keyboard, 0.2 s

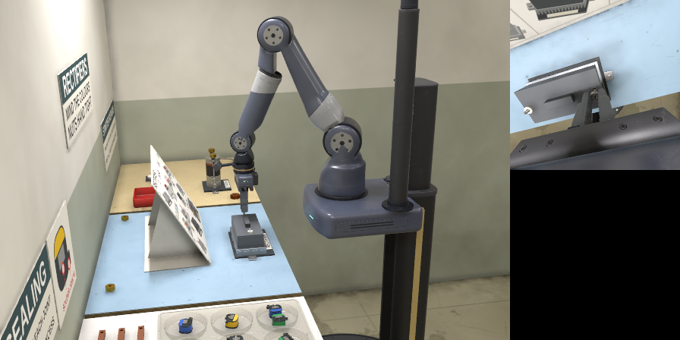R -51 673 1680, -1 100 0, -15 0 99, 14. Base. Camera 771, -1 31 95, 100 2 0

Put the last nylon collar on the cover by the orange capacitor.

> f7 x14
